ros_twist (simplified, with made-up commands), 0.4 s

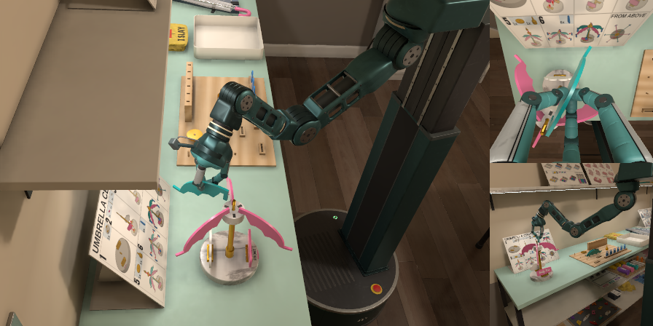R 658 142 273, 15 -3 -99, -72 -69 -9, 2, tips 0 -14 152, 6 3 152, -6 4 150. Base. Camera 881 903 1183, -27 -63 -72, -94 32 7

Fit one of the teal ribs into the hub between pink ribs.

twist: {linear: {x: 0.001, y: 0.025, z: -0.021}, angular: {x: -0.02, y: 0.13, z: 0.05}}
gripper: {position: 0.003}
thumb: {thumb_x: 0.000, thumb_y: 0.000, thumb_z: 0.000}
index: {index_x: 0.000, index_y: 0.000, index_z: 0.000}
middle: {middle_x: 0.000, middle_y: 0.000, middle_z: 0.000}
cmd_vel: {linear: {x: 0.000, y: 0.000}, angular: {z: 0.000}}
